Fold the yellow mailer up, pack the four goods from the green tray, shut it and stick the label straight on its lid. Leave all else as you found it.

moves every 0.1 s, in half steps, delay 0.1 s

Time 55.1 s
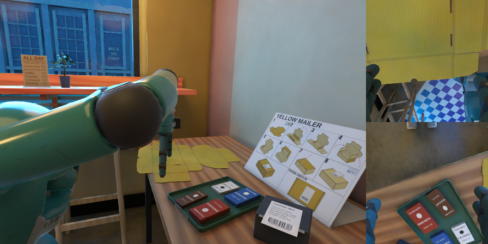C511 R482558396499600500498500600126t500425646i512574647m488574647e476510323 L458562495500600500503500400126t500575645i512426647m488426647e391520525

hold
R500496500 L500496500
R500486500e504508502 L500488500e504502502
R500474500e506506504 L500476500e506496504
R500464500e504494506 L500464500e506484504
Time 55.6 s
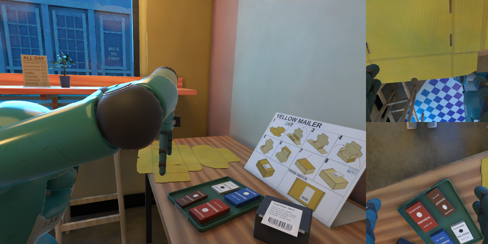C511 R482554396499600500498500600126t500425646i512574647m488574647e477511324 L458559495501600500503500400126t500575645i512426647m488426647e392519525

R498454500500500498500e499482508 L500454498500500498500e506476502
R498450500e499478508 L500448500e508474503
R500450500e497472508 L500450500e506468500
R500454500e496468506 L500456500e502462500
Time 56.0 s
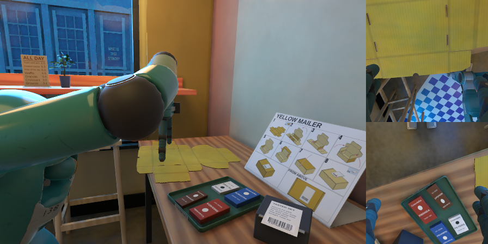C511 R482545396500600500498500600126t500425646i512574647m488574647e477507325 L458549495502600500503500400126t500575645i512426647m488426647e393516526

R500458500e496468504 L500458500e500460500
R500454500e494464504 L500454500e500458500
R500452500e492460503 L500452500e498454500
R498454500500500498500e490458503 L498454500e494450498
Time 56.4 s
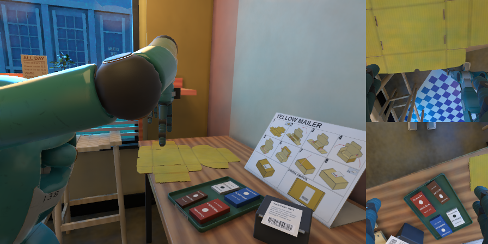C511 R482533396500600500498500600126t500425646i512574647m488574647e475498326 L458538495502600500503500400126t500575645i512426647m488426647e393504526

R498462500e492466503 L500462500500500498500e494456498
R500466500e492470503 L500466500e496462500
R500456500e488462503 L500458500e494452498
R500458500e486460503 L500458500e492446497
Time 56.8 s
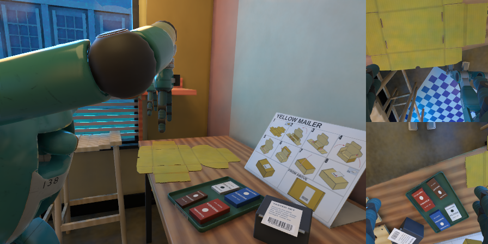C511 R482526396501600500498500600126t500425646i512574647m488574647e474492327 L458530495502600500503500400126t500575645i512426647m488426647e393497525

R498462500e484462503 L498460500e490442495
R500460502e482460505 L500458500e488438495
R500460500e480462505 L498462500e488434493
R500462500e475464506 L500462500e487426491
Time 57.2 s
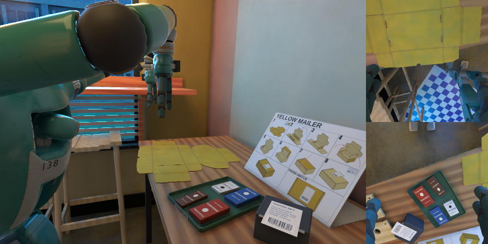C511 R482516396501600500498500600126t500425646i512574647m488574647e469481327 L458520495502600500503500400126t500575645i512426647m488426647e390481524

R500470500e471466506 L500470500e483410485
R502482500500500502500e471476506 L502480500500500502500e484404479
R504498500e483498507 L502496502500500504500e493432481
R504510500500500504500e498514506 L502506502
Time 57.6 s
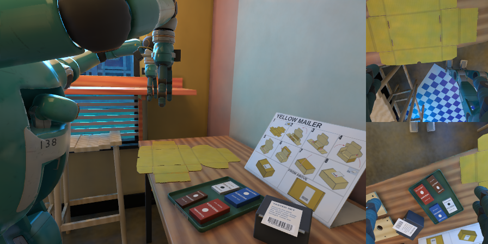C511 R482511396500600500498500600126t500425646i512574647m488574647e464476328 L458515495501600500503500400126t500575645i512426647m488426647e387466521

hold
hold
R498490500
hold
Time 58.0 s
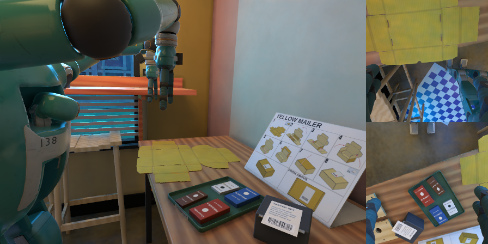C511 R482512397498600500498500600126t500425646i512574647m488574647e464478329 L458517495500600500503500400126t500575645i512426647m488426647e388463520

hold
hold
hold
hold
hold
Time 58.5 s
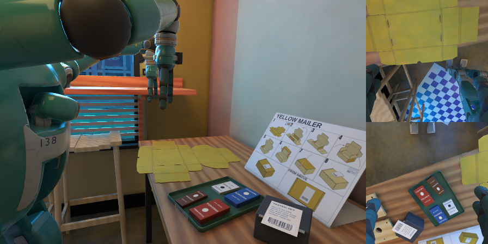C511 R482512396499600500498500600126t500425646i512574647m488574647e464478329 L458517495501600500503500400126t500575645i512426647m488426647e388464520

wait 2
L502500496498500500500
L503504488492498497500
L505508480484496497500
L508510473478494494500
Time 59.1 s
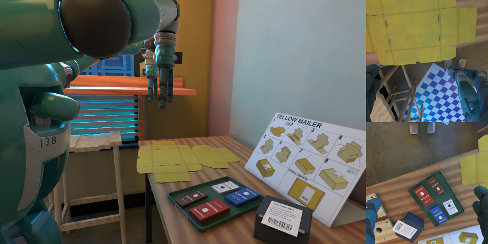C511 R482512396499600500498500600126t500425646i512574647m488574647e464478329 L459517494501600497504497400126t500575645i512426647m488426647e387464520

L511512463471492492500
L515510453465492491500
L520508445459488489500e491526513
L525502438453484489500e491538515
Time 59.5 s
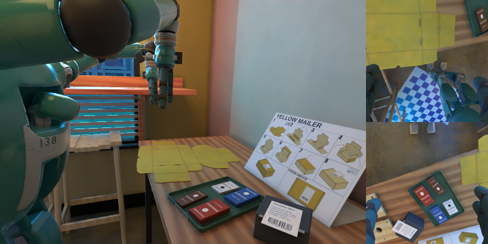C511 R482512396499600500498500600126t500425646i512574647m488574647e464478329 L461519485507597477508477403126t500575645i512426647m488426647e386467522

L529496430445482488500e493544516
L535488426439478489500e495548516
L541476427434474491500e499550514
L549466431430470493500e503556512
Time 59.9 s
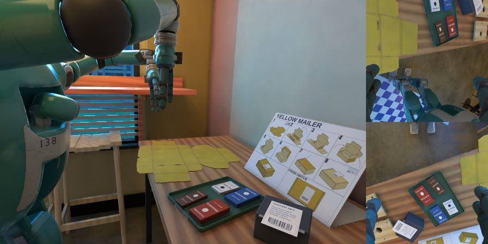C511 R482512396499600500498500600126t500425646i512574647m488574647e464478329 L469517468521576439518436426126t500575645i512426647m488426647e385477525

L557458436428466497500e505562512
L564454447424462500500e511564511
L569454457421460506500e516564503
L574462469423458514500e526568500
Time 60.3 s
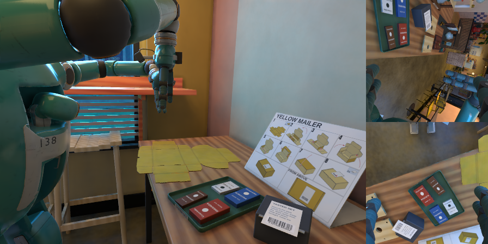C511 R482512396499600500498500600126t500425646i512574647m488574647e464478329 L482508455541535416530408476126t500575645i512426647m488426647e387490527

L580470478422456522500e530568496
L581494484425456533500e537568491
L583516484429458543500e543564487
L578542478434462551500e549562482
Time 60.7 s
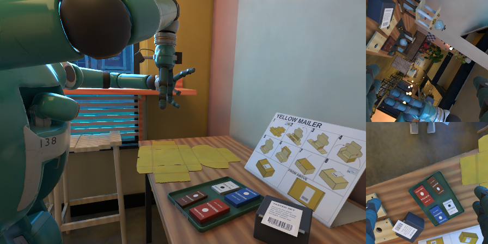C511 R482512396499600500498500600126t500425646i512574647m488574647e464478329 L500502450564499423546420539126t500575645i512426647m488426647e395504525

L569574467441466562500
L556592450451470567500
L539614435461474573500e563546466
L527622430472478576500e567536463
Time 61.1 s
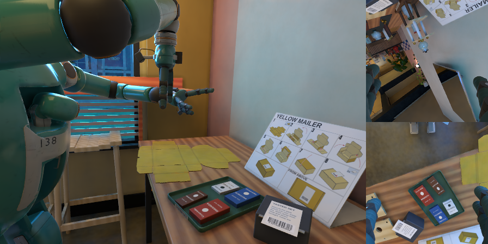C511 R482512396499600500498500600126t500425646i512574647m488574647e464478329 L513515444579502439557463573126t500575645i512426647m488426647e404513521

L522616439487480573500e571518459
L523604454501480568500e575500459
L513594461509484565500e575488457
L498588466517488563500e573482457
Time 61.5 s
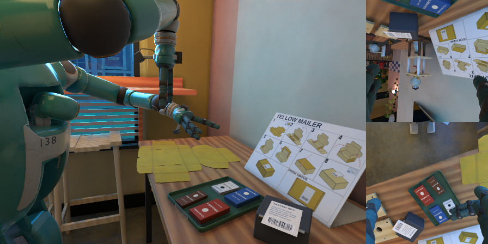C511 R482512396499600500498500600126t500425646i512574647m488574647e464478329 L520544430576542451551506586126t500575645i512426647m488426647e424518510

L487576479524492560500e567472457
L480568495528494556500e561466458
L475552508530496552500e555460462
L471540514531498548500e549460463
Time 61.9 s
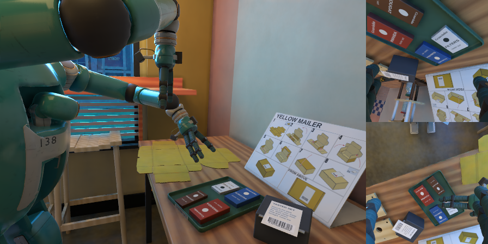C511 R482512396499600500498500600126t500425646i512574647m488574647e464478329 L517559426556574463543512589126t500575645i512426647m488426647e434513503

L469522516529498544500e543460465
L467508518527498540500e539460467
L467502518525500536500e532464468
L471496516522502532500e526466472
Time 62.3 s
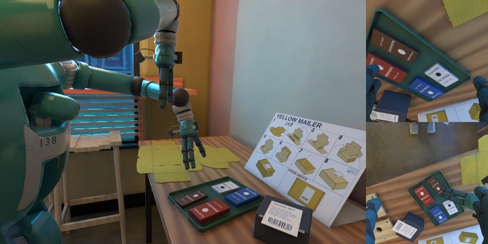C511 R482512396499600500498500600126t500425646i512574647m488574647e464478329 L510566430528594481538507592126t500575645i512426647m488426647e443505496

L475488514518502527500e522468476
L475488512516500523500e518474479
L479488511513500519500e513478483
L487488509509500513500e509482487
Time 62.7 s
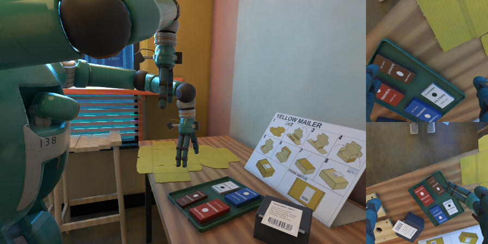C511 R482512396499600500498500600126t500425646i512574647m488574647e464478329 L502564433506600496538502592126t500575645i512426647m488426647e449497490

L492492505507500509500
L494496502
hold
L500500502500500502500
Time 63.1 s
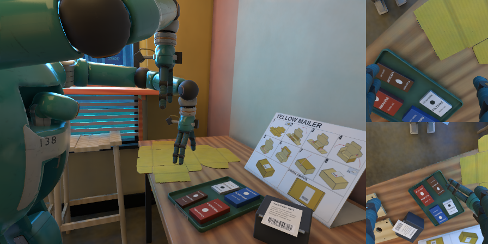C511 R482512396499600500498500600126t500425646i512574647m488574647e464478329 L501563434501600500539500592126t500575645i512426647m488426647e449496489

hold
hold
B500500502
B503503509
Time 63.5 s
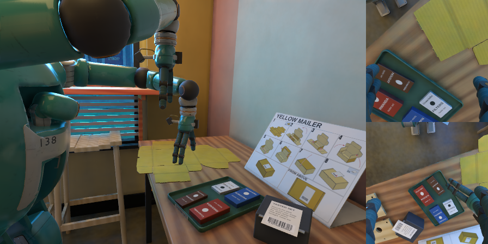C511 R482512396499600500498500600126t500425646i512574647m488574647e464478329 L500563434500600500539500592126t500575645i512426647m488426647e450496488

B507507522
B511512536
B515516549
B518520559
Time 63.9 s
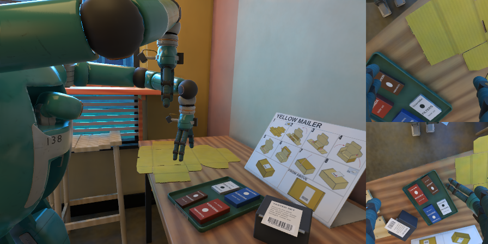C511 R484512405499600500492500600126t500425646i512574647m488574647e470478337 L500562444500600500533500594126t500575645i512426647m488426647e446496496

B521522567
B522524572
L500500500 B522525575
B522525575
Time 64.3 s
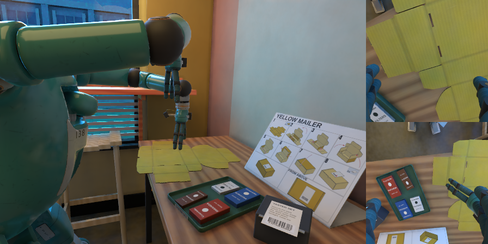C511 R486512441499600500470500595126t500425646i512574647m488574647e489478376 L493563482500600500511500599126t500575645i512426647m488426647e426496523

B521524572
B520522566
B517519558
B514516548
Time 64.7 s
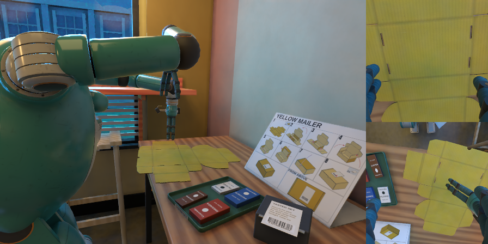C511 R480512474499600499451500587126t500425646i512574647m488574647e496478409 L478563516500600499490501600126t500575645i512426647m488426647e405496541

B511512536
B507507521
B502502508
hold
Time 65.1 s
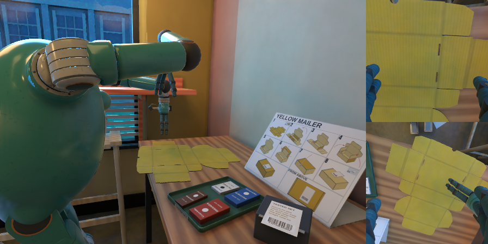C511 R475512489499600499443500582126t500425646i512574647m488574647e497478422 L469563530500600499481501598126t500575645i512426647m488426647e397496547

hold
hold
hold
hold
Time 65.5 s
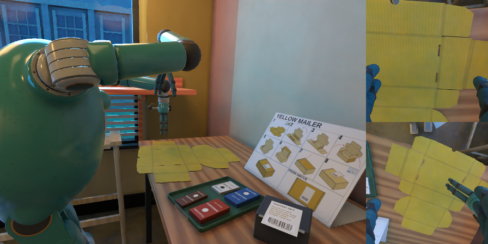C511 R475512487499600499443500582126t500425646i512574647m488574647e497478421 L469562529500600500481500598126t500575645i512426647m488426647e397496546

hold
hold
L500500500
hold
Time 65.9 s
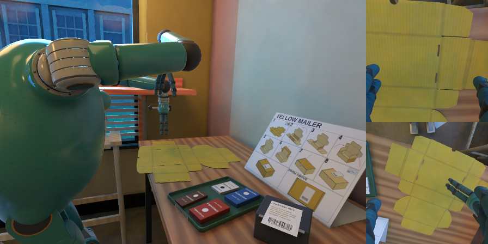C511 R475512488499600499443500582126t500425646i512574647m488574647e497478422 L469563529500600500481500598126t500575645i512426647m488426647e397496546

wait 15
R502506498t500501500i500499500m500499500 L502504498t500499500i500501500m500501500
R515534493502506500500t500509500i500491500m500491500e516498475 L509518487t500491500i500509500m500509500
R531568484504512500500t500512500i500488500m500488500e527498454 L516536475t500488500i500512500m500512500
R544588477504516502500t500511500i500489500m500489500e534520448 L522544468500502498500t500489500i500511500m500511500
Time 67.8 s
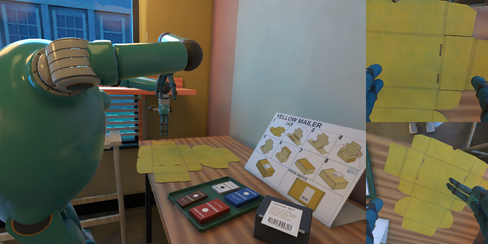C511 R477517487499600500445499584120t500431646i512568647m488568647e499478420 L471565528500600500481500598121t500569646i512432647m488432647e398497546

R546594475506516502500t500508499i500490499m500490499e532544450 L525544466i500499500m500499500
R544600477506516502500t500506500i500489500m500489500e529558454 L520546467t500495502i500505501m500505501
R544596477506516502500t500506500i500489500m500489500 L520542471t500503500i500503500m500503500
R544600475504516502500t500506500i500488500m500488500 L516548475t500500499i500503499m500503499
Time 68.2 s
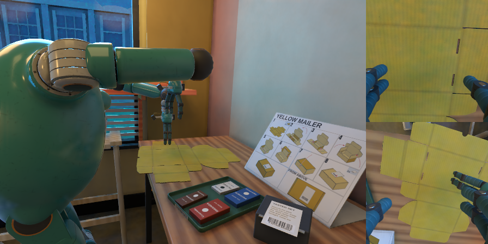C511 R488540481497600504457495590093t500442646i512552647m488552647e507489407 L476576520501600499482501598104t500561647i512440647m488440647e405504541

R546596475506518502500t500507500i500489496m500489496e515566457 L513544483t500498498i500502499m500502499
R546598477506518502500t500508500i500489491m500489491 L507544490t500496500i500502500m500502500
R544600477506516500500t500509500i500487485m500487485 L502542496t500483501i500513501m500513501
R544598477506516500500t500509496i500489488m500489488 L500526498500502498500t500497501i500503501m500503501
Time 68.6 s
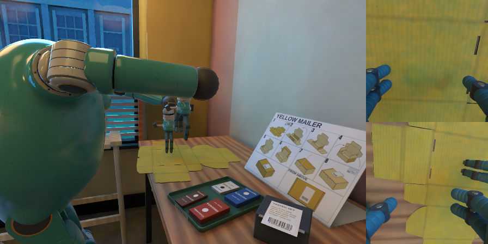C511 R496559477497600508468491594071t500450646i512538641m488538641e509499400 L478585517501600499482501598100t500559646i512442647m488442647e408508539

R544598475504516500500t500509492i500497493m500497493 Lt500503499i500497499m500497499
R544596477504516500500t500509489i500497497m500497497 Li500494499m500494499
R540596481506514502500t500512487i500497499m500497499
R527590486504510502500t500510493i500498499m500498499
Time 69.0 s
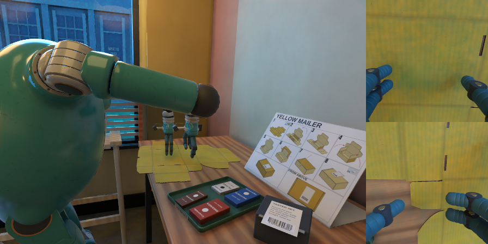C511 R505580472497599512479488597050t500463636i512530631m488530631e509511392 L478587517502600500483501598098t500558646i512443647m488443647e408510538

R513576493502506500500t500507501i500493498m500493498
R504544498t500496502i500499500m500499500
Rt500498498
R500500500t500500496
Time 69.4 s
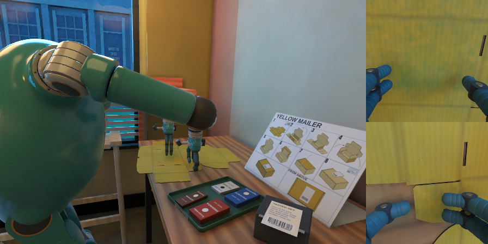C511 R508593470497599513483486598041t500468633i512526630m488526630e507519390 L478587517502600500483501598099t500559645i512443647m488443647e408510538

Rt500503497
Rt500503499i500496499m500496499
Ri500501500m500501500
Rt500501500
hold
R500502500 L500502500
R500512500 L500516502500498500500
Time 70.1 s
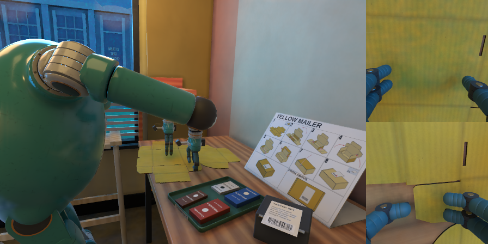C511 R508593470497599513483486598039t500471630i512528630m488528630e507519390 L478587517502600500483501598099t500559645i512443647m488443647e408510538

R500524500e496504506 L500532502
R500526500 L500532500
R500518504 L502524500502500500500
L500526500
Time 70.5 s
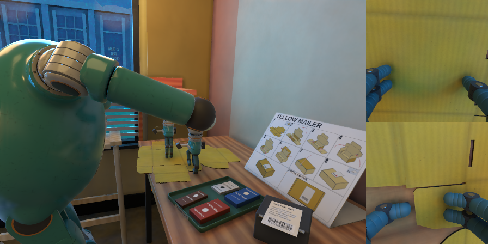C511 R508597470497599513483486598040t500471630i512528630m488528630e506520391 L478591517502600499482501598100t500559645i512442646m488442646e408512537

L498534500
R502506500 L498534500
Rt500499501
Rt500498501 Lm500499501
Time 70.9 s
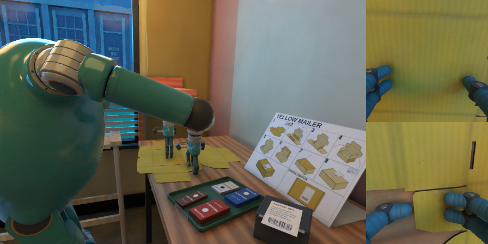C511 R508598470497599513483487598039t500472628i512528630m488528630e505520391 L478592517502600498482502598100t500559645i512442646m488443646e408513537

R502504502t500497502 Lt500500501i500499502
hold
R502504504t500497503 Lm500499502
R504502502500500500500 L504504502500500500500t500497501i500501501m500500501
Rt500496503 Li500501501
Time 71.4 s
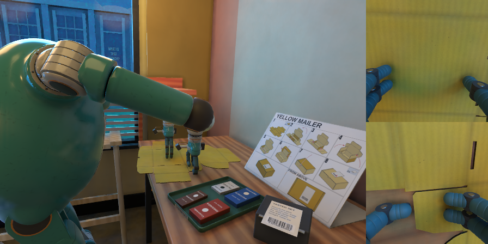C511 R508598470497599512483487598039t500472628i512528630m488528630e506521392 L478591517502600497482503598101t500560645i512443647m488442647e408513537

Lm500501500
Rt500496504 Lt500496501i500501500
hold
R504506498 L500510500t500495501m500502500
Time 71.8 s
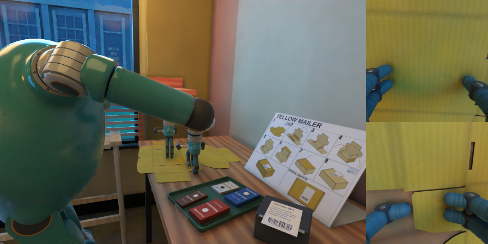C511 R508597471497599513483487598040t500471630i512528630m488528630e506520392 L479591518502600498482502598099t500558646i512442647m488442647e408513537

R506508498 L500522500t500490501i500507501m500506501
R508510501 L500532500t500484501i500511501m500511501
R505512510502502502500t500498502 L500534500
R503510518 Lt500485501m500510501
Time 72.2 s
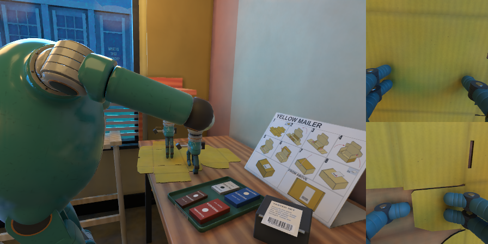C511 R508597471497599513483487598042t500469630i512528630m488528630e505520393 L479591517503600498482502598098t500558646i512443647m488443647e408513537

R501502516 Lt500487501i500509501m500509501
R501494510506498500500t500500501 Lt500490501i500507501m500506501
R501482508520498503500t500501501 Lt500493501i500505501m500504501
R501470508532500506500t500502500 Lt500495501i500504501m500503501
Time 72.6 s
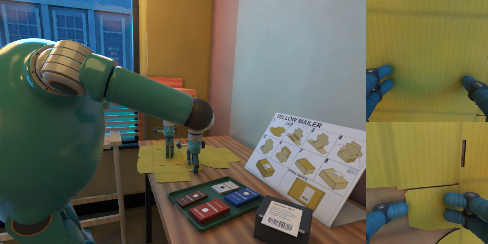C511 R508596473497599516483484597044t500467632i512528630m488528630e505520393 L479591517503600498482502598098t500558645i512443646m488444646e408513537

R501462512534500506500t500504499 Lt500496501i500503501
R501460518530500506500t500506498 Lm500502500
R498462528522500504500t500507497 Lt500497500i500502500
R495462538512500503500t500508496 Lm500501500
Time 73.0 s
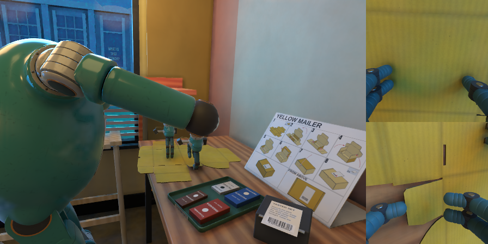C511 R508589474493593536485463592045t500466632i512528630m488528630e507521382 L479591517503600498482502598098t500559645i512444646m488444646e408513537

R490460555t500509497 Lt500497501i500501501
R487466571t500509498 Li500500501m500499501
R484482579
R484500577t500502503
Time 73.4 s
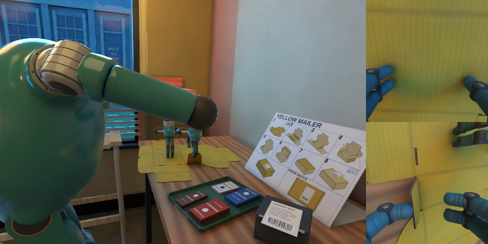C511 R507580485493592539485460590035t500476626i512528630m488528630e507518387 L479591518503600498482502598098t500560645i512445646m488445646e408513537

R487516573492500499500t500498504
R491528570486500497500t500496503 Li500500501
R494544560478500494500t500496502
R495558546474500494500t500496501
